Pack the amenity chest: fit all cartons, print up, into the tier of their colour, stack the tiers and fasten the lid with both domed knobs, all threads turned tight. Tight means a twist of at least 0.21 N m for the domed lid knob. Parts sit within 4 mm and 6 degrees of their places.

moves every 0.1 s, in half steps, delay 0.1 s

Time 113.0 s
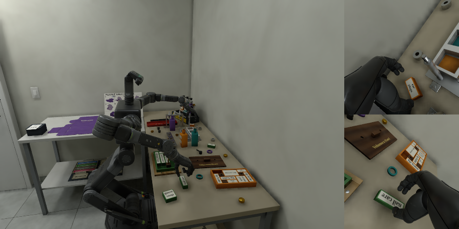C519 R517664471500600500598500520038t515520624i523574625m507573625r490540566l478539560e430580438 L548664688500600500403500524068t515495624i524412626m506412626r490459566l479461560e448610701

hold
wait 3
L503498499
hold
L503498499
hold
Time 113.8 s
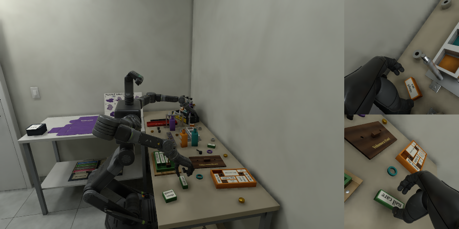C519 R517664471500600500598500520038t515520624i523574625m507573625r490540566l478539560e430580438 L549664688500600500403500524068t515495624i524412626m506412626r490459566l479461560e449610701

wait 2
R502516501 L499516502
R501532503 L501534503
R501542503 L502546501500498500500
R502540501 L503544499
R500534500 L500536500
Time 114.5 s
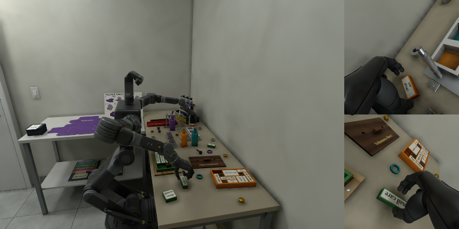C519 R517670471500600500598500520038t515520624i523574625m507573625r490540566l478539560e432583437 L549669688500600500403500524068t515495624i524412626m506412626r490459566l479461560e449612700

R500528500 L499528502
R500514500 L499516502
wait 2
L500498500
hold
Rt500505500i500496500m500495500 Lt500494500i500504500m500505500
hold
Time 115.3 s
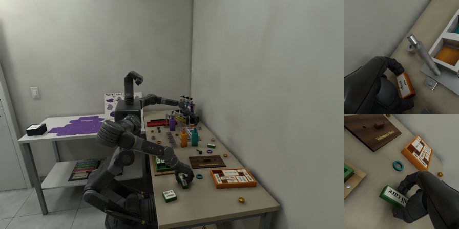C519 R517675471500600500598500520038t515520624i523574625m507573625r490540566l478539560e434586436 L549675688500600500403500523068t515495624i524412626m506412626r490459566l479461560e449614700

Ri500496500m500495500 Lt500494500i500504500m500505500
Rt500503500i500496500m500495500 Lt500495500i500504500m500505500
Rt500503500i500496500m500495500 Lt500496500i500504500m500505500
Rt500499500i500496500m500499500 Lt500501500i500505500m500500499
Ri500496500 Lt500498500i500500499m500501500
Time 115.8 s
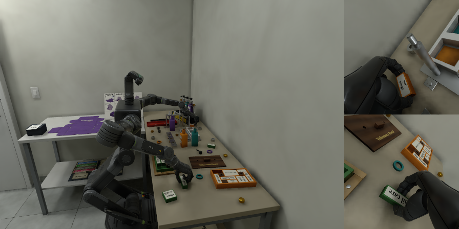C519 R517675471500600500598500520027t515525624i523568625m507567626r490540566l478539560e434586436 L549675688500600500403500523056t515489624i524417626m506418626r490459566l479461560e449614700

Rt500503500i500499500m499498499 Lt500493500i500501500m500503500r500500498l500500499
Rt501509498i500499499m499495498r500500498l500500498 Lt501487499i499503500m500506499r500500497l500500497
Rt501513497i500497499m500494498r500500497l501500497 Li499505500
R500484504t501512497i499496499m500494498r500500497 L500484500t501488499i499506500m500508499r499500497l501500497
R503456511i499495499r500500497l501501497 L500458500r499500497
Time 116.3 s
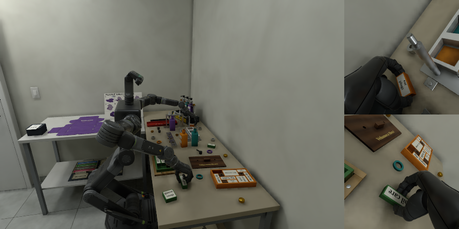C519 R517675471500600500598500520025t515526624i524566625m506565625r490540565l478539559e434586436 L549675688500600500403500523054t515487624i524418626m506418626r491459564l479461558e449614700

R505430531500498500500r500500497 L500426500500498500500t500488499m500507499r500500497l501499498e496470502
R512418558500494500500r500500497l500500498 L500402500500494500500i500506499r500500497l500500498e496464502
R517418582500492500500r500500497l500500498 L500388496500488500500e495458501
R521422591502492501500 L502388489500484500500r500499497l500500498e496460500
R520424593502494501500r500501497l500501498 L505394471499482502500e503460495
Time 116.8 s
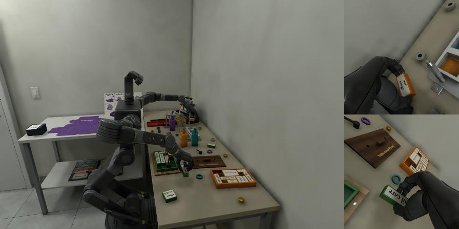C519 R520660482500600500597500523024t515527624i523566625m506565625r490540560l479540555e434584437 L549657688501600500402500519053t515487624i524419625m506419626r490460560l479460554e448607701

R521428595500494500500 L510408448499482502500e515462490
R518434596500492500500 L514428425500482500500r500499498l500499499
R513448589t500510498r499501499l500501498 L514458416500482500500
R509456584502494501500 L514480413500484500500
R506462594501494498500e654634553 L516492405500484500500r499499499l500499499
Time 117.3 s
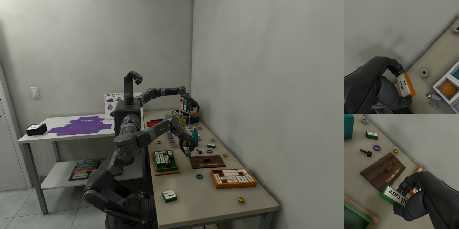C519 R524643505500600500596500529024t515526624i523566625m506565625r490541557l478541552e455603434 L551637675500600500400500504053t515487624i524419625m506419626r490458557l478459552e452599698

R501468609500494500500m500494498r500501499e670606585 L517496396500482500500e551476467
R495478620498494499500 L518498390499482502500e555472461
R490486624500492500500e642534610 L516498389500480500500
R486494624500492500500e614494601 L515498386500480500500
R484496623500492500500e595462595 L515496386498480499500
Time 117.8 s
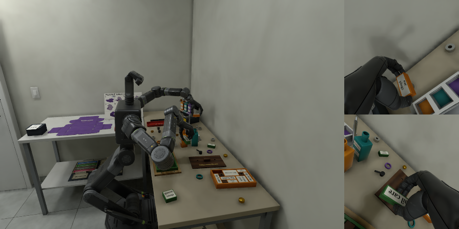C519 R524637531500600501594500534024t515526624i523566625m507565625r490542556l478542551e493627454 L556636649500600501401500489053t515487624i524419625m506419626r490457556l478458551e465593690

R479498620500492500500e581446591 L514496388498480499500
R475500618500492500500e571438592 L515498386500480500500
R471502617500492500500e563438599 L517498387500482500500
R467504617500494500500e554440606 L515498391500482500500
R460504616502494501500e544452611 L512498408500484500500
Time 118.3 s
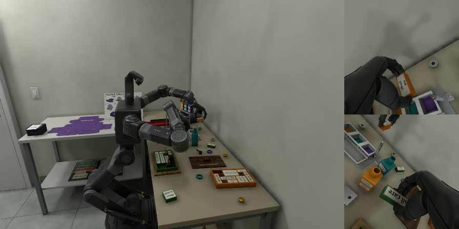C519 R519637561500600500592500540024t515526624i523566625m507565625r490542556l478542551e513614479 L560636621500600500404500472053t515487624i524419625m506419626r490457556l478458551e482588672

R455504613503492499500e531450613 L507498428500488500500
R451506612501492498500e524460618 L503498460498492499500
R450506610500492500500e515472622
R456504595e507482604
R467504573502496501500e498472575
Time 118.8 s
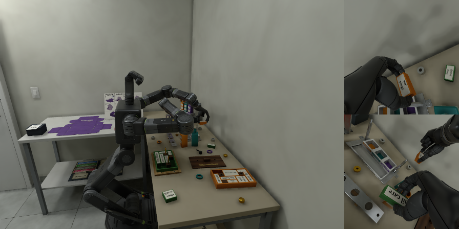C519 R508639590500600500589500545024t515526624i523566625m507565625r490542556l478542551e521603509 L563636605500600500407500463053t515487624i524419625m506419626r490457556l478458551e490586659

R481500540e496472539
R490500513e496484514
hold
L499498497
hold
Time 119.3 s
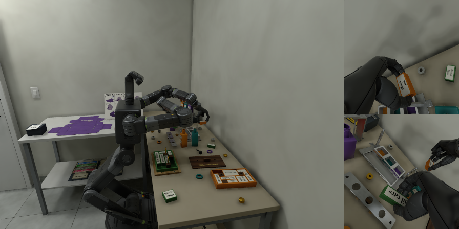C519 R504640600500600500588500547024t515526624i523566625m507565625r490542556l478542551e520598519 L563636606500600500407500463053t515487624i524419625m506419626r490457556l478458551e489586659

hold
hold
R497496498 L496496500
hold
L497496498
hold
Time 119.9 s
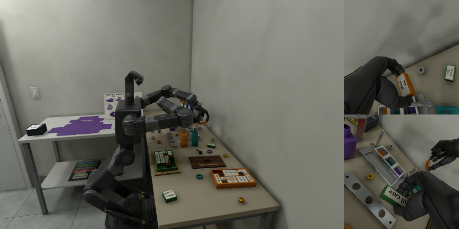C519 R504639599500600500588500547024t515526624i523566625m507565625r490542556l478542551e520598518 L563636606500600500407500463053t515487624i524419625m506419626r490457556l478458551e489586659

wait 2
B500498497
B499490491
R499498497 B496477482
B492464472
B489453464
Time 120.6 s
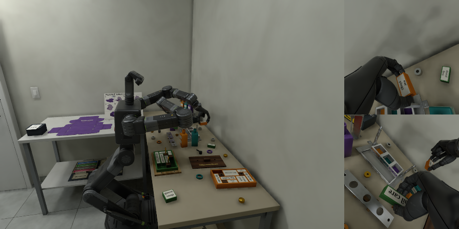C519 R505640595500600499589501545024t515526624i523566625m507565625r490542556l478542551e519598511 L564636600500600499406500465053t515487624i524419625m506419626r490457556l478458551e492586653

L495496488503500499500 B487445458
B486440455
B485439453
B486442455
B487448458
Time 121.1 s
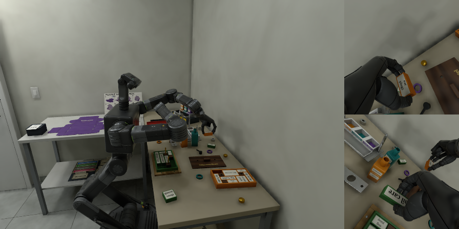C519 R505639550500600501595500530024t515526624i523566625m507565625r490542556l478542551e507598468 L564636546500600500402500480053t515487624i524419625m506419626r490457556l478458551e501586612

B490455465
B492465473
B495478483
B498491492
hold
